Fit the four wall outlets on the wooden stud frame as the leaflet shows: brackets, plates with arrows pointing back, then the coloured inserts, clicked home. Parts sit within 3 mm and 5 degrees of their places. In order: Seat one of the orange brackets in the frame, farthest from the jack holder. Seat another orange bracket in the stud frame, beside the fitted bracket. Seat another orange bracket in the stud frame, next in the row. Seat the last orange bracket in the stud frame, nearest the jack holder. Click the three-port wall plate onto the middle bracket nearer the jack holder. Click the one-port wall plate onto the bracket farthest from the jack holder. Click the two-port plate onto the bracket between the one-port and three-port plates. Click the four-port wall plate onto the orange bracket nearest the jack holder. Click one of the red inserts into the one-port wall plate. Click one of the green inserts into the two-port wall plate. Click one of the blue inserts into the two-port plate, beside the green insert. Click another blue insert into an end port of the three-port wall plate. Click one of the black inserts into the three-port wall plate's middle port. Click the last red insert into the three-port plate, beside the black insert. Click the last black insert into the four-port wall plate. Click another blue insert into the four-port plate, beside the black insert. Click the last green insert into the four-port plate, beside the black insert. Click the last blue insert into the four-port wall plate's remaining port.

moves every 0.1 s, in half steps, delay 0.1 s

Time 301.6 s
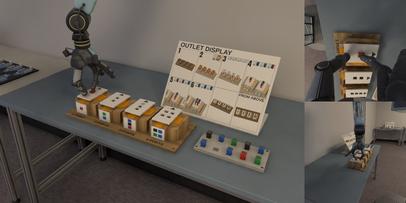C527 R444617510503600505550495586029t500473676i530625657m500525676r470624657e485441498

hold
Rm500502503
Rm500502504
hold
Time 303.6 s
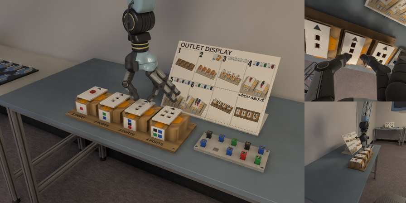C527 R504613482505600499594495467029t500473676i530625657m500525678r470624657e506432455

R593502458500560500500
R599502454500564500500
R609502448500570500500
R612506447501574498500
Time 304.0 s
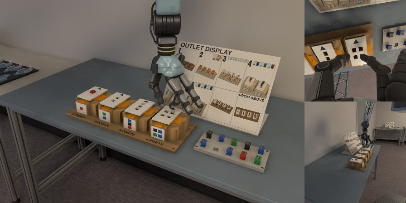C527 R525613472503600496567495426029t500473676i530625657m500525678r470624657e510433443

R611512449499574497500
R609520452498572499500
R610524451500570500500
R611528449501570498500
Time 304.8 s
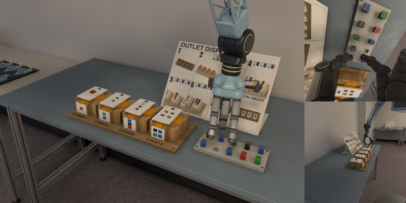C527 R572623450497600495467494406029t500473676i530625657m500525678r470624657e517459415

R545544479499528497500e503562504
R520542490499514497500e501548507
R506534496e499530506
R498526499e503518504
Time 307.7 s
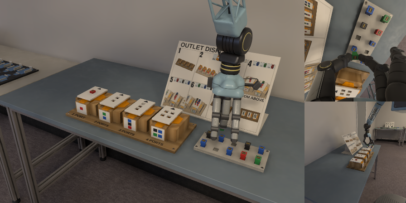C527 R567620453500600495487495401015t500479675i530606671m500517678r470599674e517457415

R396474555499412502500i500495502
R396474555499412502500i500495503
R395476557499414502500i500494503e487448551
R396480555499414502500e485452559
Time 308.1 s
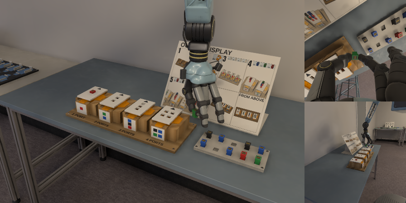C527 R545614465503600495551494414015t500479675i530599675m500517678r470595676e515444423

R396484555499412502500e483460563
R396486555501412503500
R396488555501412503500
R397490553500414500500
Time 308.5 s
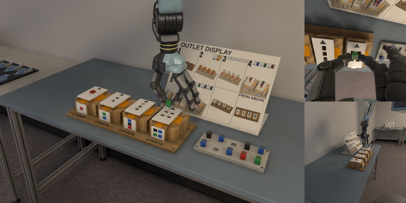C527 R523611477505600498593494464015t500479675i530596676m500517678r470595676e511434437

R395490554500414500500
R394490556499414502500e479486563
R396490555499412502500e479490563
R397492553499412502500e473490571
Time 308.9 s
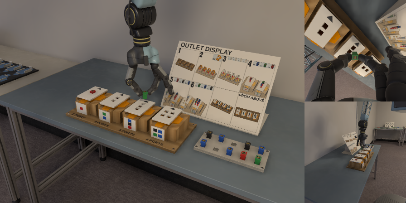C527 R500609489506600502595494529015t500479675i530596676m500517678r470595676e506430452

R403490551499418502500e468490576
R411492548499426502500e463490578
R429492537500440500500e467490564
R451496523500460500500
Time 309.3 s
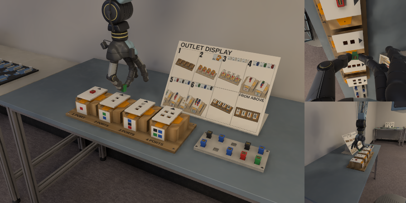C527 R480607500503600504562495578015t500479675i530596676m500517678r470594676e500428467

R475496515501478503500
hold
R500500500500500500500
hold
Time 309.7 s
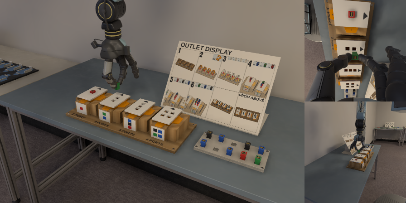C527 R475606503502600505550495586015t500479675i530596676m500517678r470594676e496427474

R498500499500500500500
hold
hold
R502518501
R501536503
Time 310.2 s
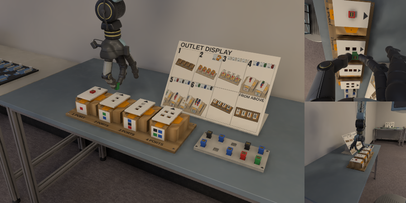C527 R475607503503600505550495586015t500479675i530596676m500517678r470594676e496427474

R501540503
R499534502
R498524499
R500518500
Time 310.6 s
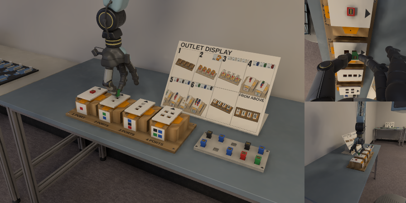C527 R475615503502600504550495586015t500479675i530596676m500517678r470594676e499435474

R500514500e511520490
R500514500
hold
hold
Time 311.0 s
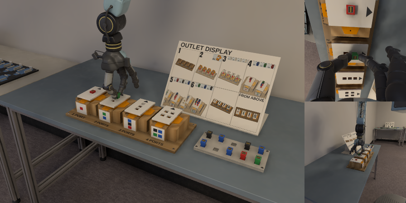C527 R475618503502600505550495586015t500479675i530596676m500517678r470594676e501439473

hold
Rt500504499m500493498
R500500500t500500499m500499500
Rt500499500m500501500
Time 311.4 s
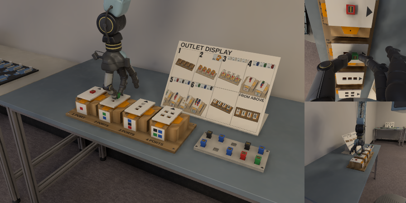C527 R475618503503600505550495586016t500479675i530596676m500518678r470594676e501440473

hold
Rt500499500m500501499
hold
Rt500497500m500502500
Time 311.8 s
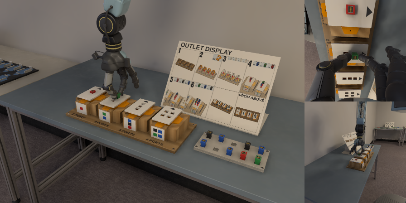C527 R475618503503600505550495586019t500477675i530596676m500519678r470594676e501440473

hold
Rt500499500i500505497m500503500r500506497
Ri500517491m500502500r500516491
Ri500519489r500517491
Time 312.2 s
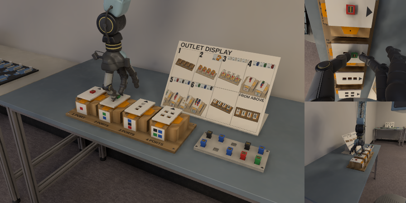C527 R475618503503600505550495586023t500475676i530598675m500522678r470598675e501440473

Ri500516489r500516490
Ri500513490m500501500r500514490
R498494499t500498500i500510492m500503500r500512491
R495486496i500506495
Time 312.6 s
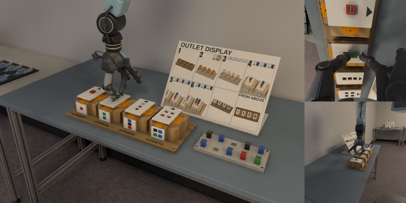C527 R475618503503600505550495586024t500475676i530621661m500523678r470619662e501440473

R491484487i500502498r500504497
R483492474
R484504473i500501499
R492514485i500503497r500501499
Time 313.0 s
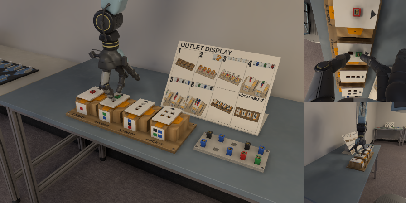C527 R472616499503600505550495586028t500473676i530622659m500525678r470624658e502438471

R497518496
R500518500
R498518499r500502498
Rm500501502
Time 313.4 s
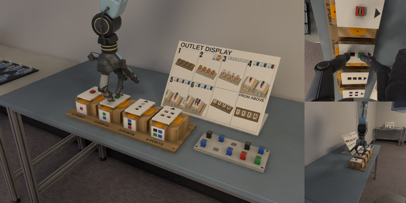C527 R472618498503600505550494586028t500473676i530622659m500524676r470623658e504441468

Rm500501503
R497514496m500502504
hold
R497510496m500503504
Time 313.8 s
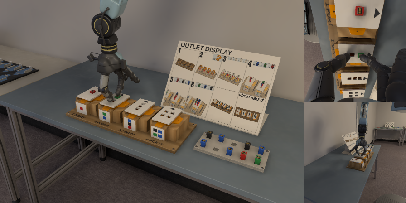C527 R472618498504600506550493586028t500473676i530622659m500524676r470623659e504442467

R499502497m500503504e496496509
R505490494m500503504
R517476488
R538466476m500500501
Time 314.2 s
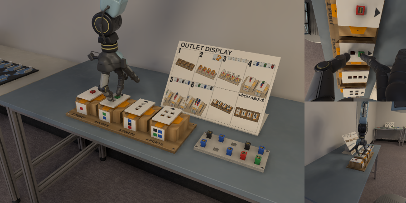C527 R473616497503600505550494586030t500473676i530622659m500527680r470623659e504441466

R562468459m500498498
R584480445e499458464
R600494435e506472461
R608500432e504480469
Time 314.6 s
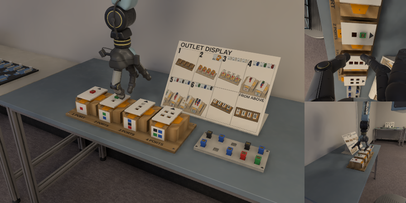C527 R487610488503600505550494586029t500473676i530622659m500525679r470623659e503430462

R607502429e502486477
R606502431e501492483
R608502432
R608504432
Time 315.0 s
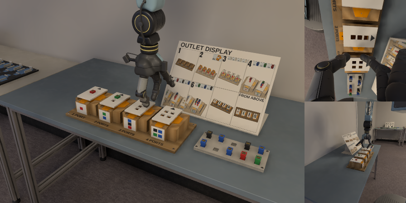C527 R511611473502600505550494587029t500473676i530622659m500525678r470623659e504427456

R606508431
R605518433
R603530434
R596542437e523560489
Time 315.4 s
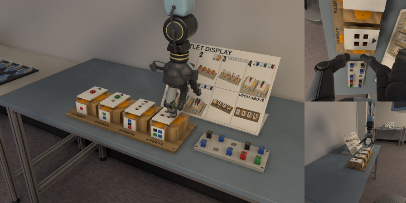C527 R534614458502600505550495587029t500473676i530622659m500525678r470623659e506431454

R590550441e524570487
R573556453
R552558465
R530554479
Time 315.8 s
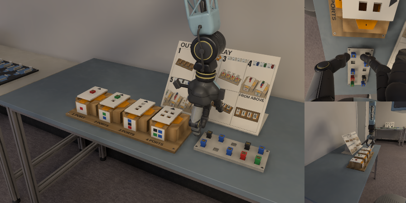C527 R551625447502600505550495587029t500473676i530622659m500525678r470623659e511445452

R512546493
R503532499
R500518500
R500508500
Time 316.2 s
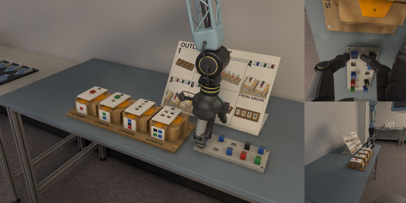C527 R554634445502600505550495586029t500473676i530622659m500525678r470623659e513456450

hold
hold
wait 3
Rt500503500i500502498m500496499r500502498
Rt500504500m500494499
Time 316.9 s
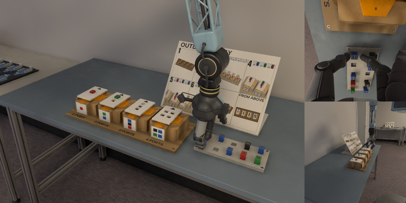C527 R554634445503600505550495586028t500473676i530622659m500525678r470623659e513457449

Rt500504500m500495500
Rt500504500m500496500
Rt500504500m500497500
Rt500502500m500496499r500502498
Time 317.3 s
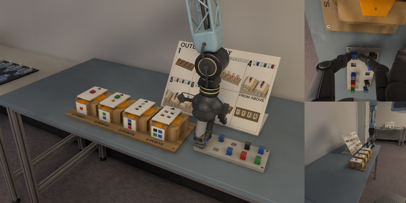C527 R554634445503600505550495586019t500478676i530621660m500519678r470622660e513457449

Rt500505498i500500499m500491497r500499500
Rt500508497i500496503m500486495r500495504
R500498500i500493506m500487495r500493505
R500492500t500509497i500494504m500486495r500494504
